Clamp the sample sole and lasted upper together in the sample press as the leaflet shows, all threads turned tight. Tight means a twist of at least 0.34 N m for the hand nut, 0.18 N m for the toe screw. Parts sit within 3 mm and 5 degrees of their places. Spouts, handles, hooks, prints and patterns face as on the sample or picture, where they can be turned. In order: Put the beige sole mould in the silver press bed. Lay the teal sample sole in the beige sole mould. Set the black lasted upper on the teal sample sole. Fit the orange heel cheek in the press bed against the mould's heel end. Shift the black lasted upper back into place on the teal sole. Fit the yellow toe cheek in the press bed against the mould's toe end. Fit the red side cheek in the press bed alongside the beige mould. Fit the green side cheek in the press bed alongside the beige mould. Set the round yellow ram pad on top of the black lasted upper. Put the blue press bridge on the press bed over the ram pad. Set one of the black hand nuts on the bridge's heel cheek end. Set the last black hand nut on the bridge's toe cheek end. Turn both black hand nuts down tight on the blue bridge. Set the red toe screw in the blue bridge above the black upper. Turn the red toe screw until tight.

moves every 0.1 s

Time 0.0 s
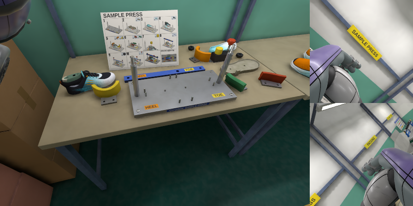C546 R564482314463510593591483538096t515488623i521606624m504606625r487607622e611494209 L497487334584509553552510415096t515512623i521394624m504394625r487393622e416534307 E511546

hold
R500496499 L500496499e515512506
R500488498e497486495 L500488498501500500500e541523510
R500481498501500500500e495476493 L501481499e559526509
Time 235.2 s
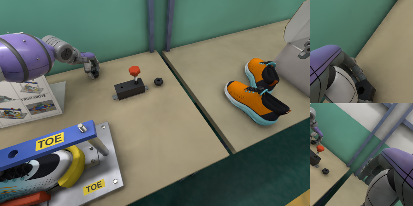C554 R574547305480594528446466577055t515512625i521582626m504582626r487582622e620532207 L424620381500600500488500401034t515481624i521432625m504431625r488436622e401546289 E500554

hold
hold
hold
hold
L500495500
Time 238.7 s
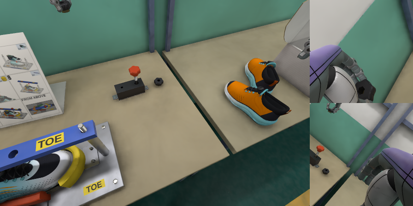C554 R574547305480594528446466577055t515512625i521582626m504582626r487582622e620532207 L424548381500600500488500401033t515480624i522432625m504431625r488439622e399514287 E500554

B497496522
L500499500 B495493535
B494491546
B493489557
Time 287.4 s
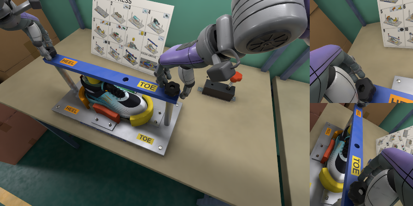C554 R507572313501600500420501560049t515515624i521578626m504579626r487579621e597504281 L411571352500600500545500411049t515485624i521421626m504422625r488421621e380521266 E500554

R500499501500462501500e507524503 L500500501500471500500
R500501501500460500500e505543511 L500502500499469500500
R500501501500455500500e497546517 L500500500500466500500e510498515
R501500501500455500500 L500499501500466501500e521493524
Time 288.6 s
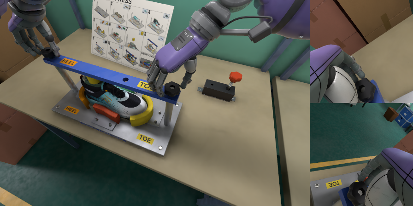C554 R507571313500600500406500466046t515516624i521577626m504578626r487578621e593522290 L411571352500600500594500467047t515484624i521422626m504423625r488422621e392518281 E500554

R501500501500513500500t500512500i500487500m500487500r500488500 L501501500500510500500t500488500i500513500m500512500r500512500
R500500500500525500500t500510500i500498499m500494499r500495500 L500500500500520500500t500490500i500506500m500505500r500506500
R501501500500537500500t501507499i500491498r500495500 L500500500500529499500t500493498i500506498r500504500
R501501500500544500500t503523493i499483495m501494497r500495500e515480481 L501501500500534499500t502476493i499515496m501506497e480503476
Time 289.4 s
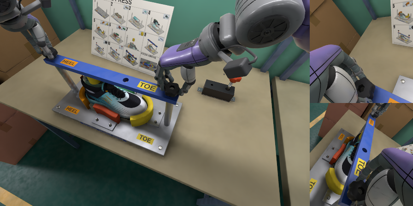C554 R508572314500600500416500555032t514524624i522572626m504570625r487563621e600513282 L411572353500600500548500412032t515476624i522429626m504429625r488435621e381521267 E500554

R499500501500546500500m500487495 L500500500500535499500
R499500501500549500500t506538483i499471490 L500500500500537500500
R499500501500552500500t506536485i497473491m500488496 L500500501500539500500t506462484i498527491
R499500501500553500500t506534487i497475492m501489496e454487529 L500500501500541500500t506463485i498526492e498501492
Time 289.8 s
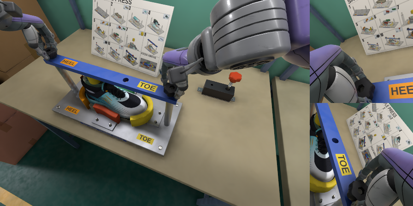C554 R508572314500600500469500595031t514524624i523571626m503569625r487563621e590510289 L411572352500600500498500400032t514476624i521429626m504429626r488437621e377524261 E500554

R499499501500553500500t506532489i497477493m501490497 L500500501500541500500t506465486i499525492m500514495
R500499502500553500500t505531489m501491497e446488523 L500500500500540500500t505466487i500524493m500513496
R500500502500554499500t505530490i499478493e445484518 L501500500500541500500t503467488i500523493
R500499501500554499500m501492497e444475509 L501500500500542500500m501511496
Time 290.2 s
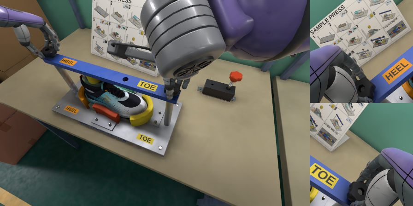C554 R508571313499600500542500591032t515522624i521570626m504568625r487563621e570504298 L411571352500600500444500417032t516477624i522429626m503430625r488437621e378524262 E500554

R500499501500552499500e450470501 L501500500500540500500t503468488i499522493
R500499501500546500500t505532489e458472496 L501499500500535499500t503469489
R500499501500535500500t505533488m500492497e472484497 L501499500500527499500i498521494
R500499502500521500500t506534488i498478493 L501499500500516500500i498522493
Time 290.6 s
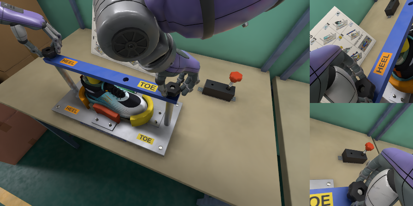C554 R508572313500600501587500549032t514522624i522570626m504569625r487563621e554495298 L411571352501600500412501453032t515477624i522429626m503430625r488437621e383525271 E500554

Rt506535487i498477493m500491497
Lt504468488
hold
R501499501499501500500t505527492i499482495m501493498 Lt503475492i500517495m501509497
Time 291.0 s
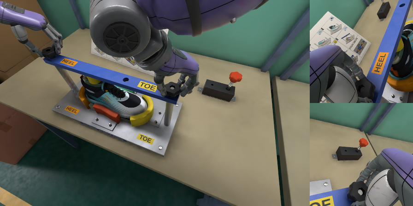C554 R507572313500600501590500543032t513522624i521570626m503569625r487563621e552495298 L411571352500600500410500457033t515477624i521429626m503430625r488437621e384525273 E500554

Rt502509498i500494499m500498499 Lt501491498i500506499m500503499
Rt500499500i500501500m500501500r500501500 Lt500501500i500499500m500499500r500499500
Rt500499500r500502500 Li499498500m500498500r500498500
Rt500499500i500502500m500502500r500503500 L500500500t500501500i500498500m500498500r500497500
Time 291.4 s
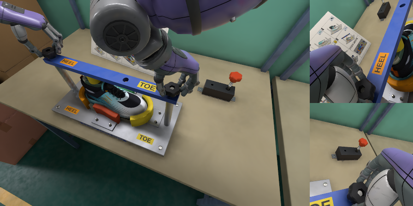C554 R508572314500600500591500542037t513519624i521572626m503570625r487564621e552495298 L411571352500600500410500457037t515480624i521427626m503428626r488436621e384525272 E500554

Ri500503500m500503500r500503500 Lt500501500i500498500m500498500r500497500
Rt501497500i500505500m500506500r500507500 Lt500505500i500495500m500495500r500493500
Rt502494500i500507500m501508500r500512500 Lt500508500i500493500m500493500r500488500
Ri500505499m501506500r500511500 Lt500505500i500496500m501496500r500489500
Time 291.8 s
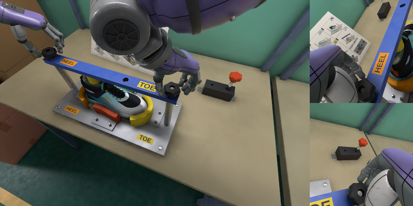C554 R508572314500600500591500542048t514515624i521578626m504577625r487574621e552495298 L411571352500600500410500457049t515486624i521421626m503422626r488426621e384525272 E500554

Rt501498500i500502499r500507500 Lt500501500i500499500
R500500500500498500500t500501500 L500500500500499500500
R500500500500486500500t500502500 L500500500500490500500r500499500
R500500500500473500500 L500500500500478500500
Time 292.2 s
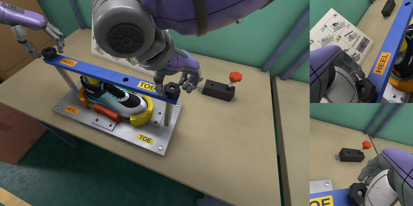C554 R508572314500600500585500553049t515515624i521579625m504579625r487579621e553494298 L411571352500600500414500449049t515485624i521421626m504422626r488421621e383525271 E500554

R500500499500459500500e524495493 L500500499500467500500
R500500499500450500500 L500500499500459501500
R500500500500444500500e546499486 L500499500500455500500
R501500500500444500500 L502499500500455500500
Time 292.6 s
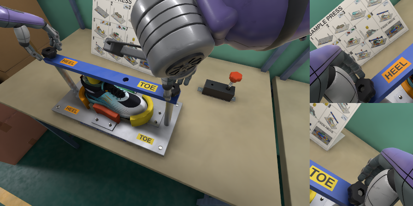C554 R507571314500600500530500595049t515515624i521579625m504579625r487579621e566493294 L411571352500600499455499411049t515485624i521421626m504422626r488421621e378524262 E500554

R501500500500443500500e558511479 L501500500500454500500
R500499500500444500500 L501499501501454500500
R500500500500446500500e551516475 L500500501501456500500
R500500500500447501500 L500500501500457500500
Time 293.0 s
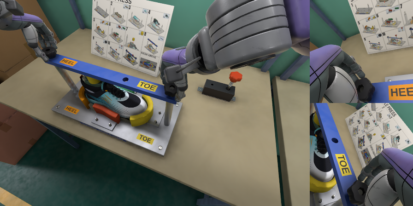C554 R507571313501600500453500588049t515515624i521579625m504579625r487579621e588499286 L411571352500600500516500401049t515485624i521421626m504422626r488421621e378522261 E500554

R501500501499453501500 L499499501500462500500
R501500501499459500500e517506487 L500500501500466500500e510491520
R500500502500462500500 L499501500500468500500
R499499502500462501500e510525502 L499500500500468500500
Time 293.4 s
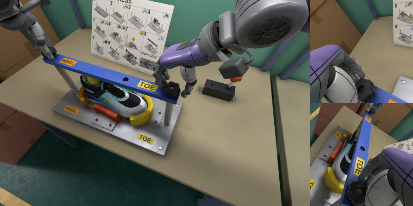C554 R508571313501600500412501548049t515515624i521579625m504579625r487579621e597502280 L411571352500600500560500420049t515485624i521421626m504422626r488421621e382519268 E500554

R500500501500461501500e509542509 L500500500500468500500
R501501501500461500500e505548513 L501500501499469500500
R501500500500462500500 L501501500499470501500
R500500500500466500500 L500501500500474501500
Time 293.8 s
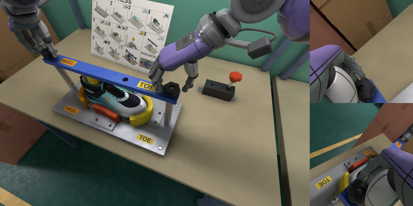C554 R508571313500600500400500497049t515515624i521579625m504579625r487579621e598518284 L411571352500600500588500452049t515485624i521421626m504422626r488421621e388517277 E500554

R499499500500477501500 L500499500500483500500
L500500500500493500500
R500500500500498500500
L500500499500500500500
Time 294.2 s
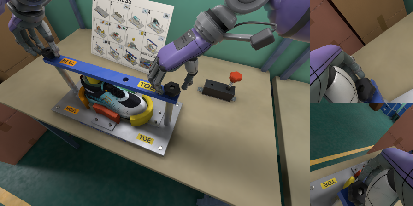C554 R507571314499600500402499483049t515515624i521579625m504579625r487579621e596521287 L411571352500600500593500462049t515485624i521421626m504422626r488421621e391517281 E500554

hold
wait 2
R500501499500500499500t500505500i500495500m500495500r500495500 L500500501t500495500i500506500m500506500r500505500
R500501499500502499500t500511500i500490500m500489500r500490500 L499500501500502500500t500489500i500512500m500511500r500510500
R499501499500510499500t500512500i500489500m500488500r500488500 L499500501500512500500t500488500i500513500m500513500r500512500
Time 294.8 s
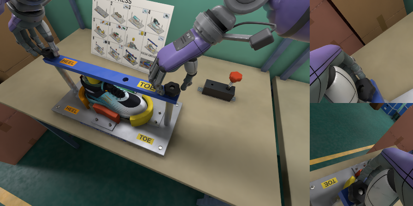C554 R507571313500600500401500484039t515520624i521574625m504574625r487574621e596521287 L411571352500600500592500461039t515481625i521427626m504427626r488426621e391517280 E500554

R500500500501521500500t500501500i500501500m500499500r500496500 L500500500500525500500t500490500i500502500m500503500r500505500e485500482
R501500500501532500500t502514496i499493498m500499498 L501500500500539500500t501485496i500509497m500503498r500504500
R501500500500540500500t503530490i499485496m500495497 L501501500500548500500t503469490i499518494m500508496
R500500501500543500500t503530490i499482496m500492497 L500500500500552499500t504460483i499527491m501514495e475508463
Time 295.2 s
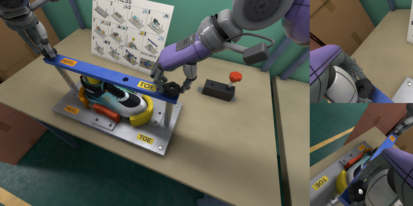C554 R507572313501600500403501523034t515524624i521574625m504572625r487570621e599516283 L411571353500600499564500423034t515478625i521428626m504429626r488434621e383519271 E500554

R499499501500544500500t503531489i499479495m500490497 L500500500500554499500t504460483m501513495
R499499501501543501500t504534486i499477493m501489496 L500500500501552499500t504459482i499529490m501516494r500503500
R499499501501542501500t504536485i499476493m501489496 L500500501501550500500
R500499502500540500500t505540483i499473492m501485496r500498500 L499499501500547500500
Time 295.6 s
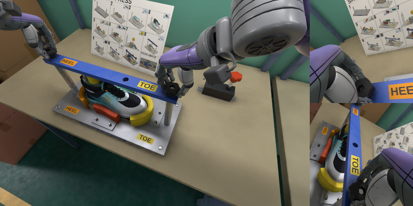C554 R507572313501600500432500574033t515525624i522573625m504572625r487570621e598512283 L411571352500600500497500400033t515477624i519428626m504429625r488436621e377522261 E500554

R500499502500540500500r500496500 L499499501500547500500
R500499502501540500500e470489521 L499499501500547499500t504461484i501528491m501515495e504502511
R500500501501540500500 L500499501500548500500t502462484i501527491m501514495
R500500501500538500500e463487520 L500499501500546500500t501464486i501526492
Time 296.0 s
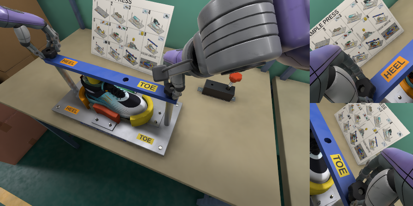C554 R507572313500600501481499598032t515524624i523572626m504571626r487566621e586508291 L411571353500600500436500423033t516477624i521428626m504429626r488437621e379524264 E500554

R500499502500533500500 L500499501500540500500t501466487i499525493m500513496
R500499501500526499500 L501499501500531499500i499524493
R500499501500514499500 L501499500500517500500t501468488
Rt505539484i497476492 Lt500469489i499523493m501512496
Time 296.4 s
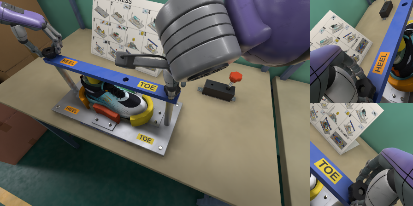C554 R507572313501600501516499599032t515524624i523572626m504571626r487566621e576505296 L411571352500600501410501456033t516477624i522428626m503430626r488437621e383526272 E500554

R501499501 Li498522493
Rt505537485m500487495 Lt500470490
Rt502524493i499485496m500492497 Lt500481495i499513497m500507498
Rt500504500i500497500m500499500 L500499501t500497500i501502500m500501500
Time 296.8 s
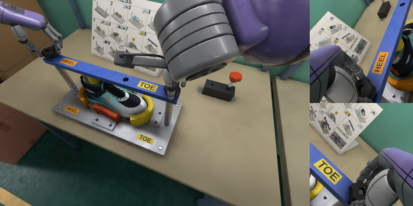C554 R507572313501600501517499599033t515523624i521572626m504571626r487566621e576505296 L411571352500600501410500457033t515477624i521429626m504429626r488437621e383526272 E500554

R501500501t500499500i501501500m501501500r500501500 Lt500501500i501499500m500499500r500499500
Rt500499500i501501500m501502500r500502500 Lt500501500i500498500m500499500r500498500
Rt499500499i500502500m500503500r500503500 Lt500501500i500498500m500498500r500497500
Rt499499499i500502500m500503500r500503500 Lt500502500i500498500m500497500r500497500
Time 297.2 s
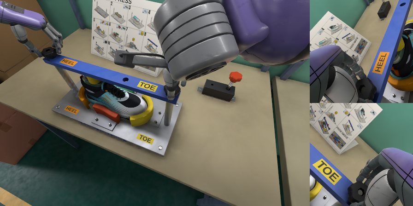C554 R507572313501600501517499599038t515520624i523574626m504573626r487568621e576505296 L411571353500600501410500457038t516480625i522426626m504427626r488435621e384526272 E500554

Rt499493500i499507500m500507500r500510500 Lt499507499i500495499m500494499r500489500
Rt500492500r500510500 Li499495499m500494499r500488500
Rt500495500i499503499m500503499 Lt499504500m500497500r500490500
Rt500499500i499499500 Lt499500500i499499500m500499500r500495500
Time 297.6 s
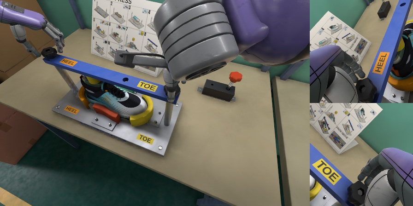C554 R507572313501600501517499599051t515513624i522580626m504579626r487578622e576505296 L411571353500600500410500457050t515486624i522421625m504421625r488423622e384526272 E500554

R500500500500497500500t500502500m500499500 L500500500500496500500t500499500
R500500500500490500500i500499500 L500500500500485500500t500499500
R500500500500483500500 L500500500500472500500i500501500e487495479
R500500499499476501500 L500500499500460500500
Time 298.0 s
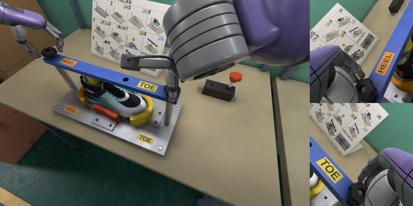C554 R507572314501600501504499600048t515515624i521578625m504578625r487579622e579506295 L411571353500600500420500440049t515485624i521421625m504421625r488421622e381525268 E500554

R501500499499472500500 L500500499500454500500
R501500500500471500500 L501501499500452499500
R500500501500470500500e527507483 L501500500500452499500
R500500500500470501500 L500500500500452500500e500493498
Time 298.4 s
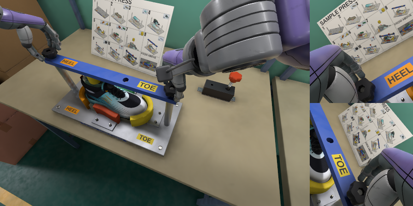C554 R507572314501600500465500594048t515515624i521578625m504578626r487579622e590510289 L411572352500600499472499404049t515485624i521422625m504421625r488421622e377523260 E500554

R500500500500470500500 L500499501500451500500
R501499500500470500500 L501498502501450500500e510490516
R500501501499468500500 L500501501500448500500
R500500501500468500500 L499500501500447501500e521488532
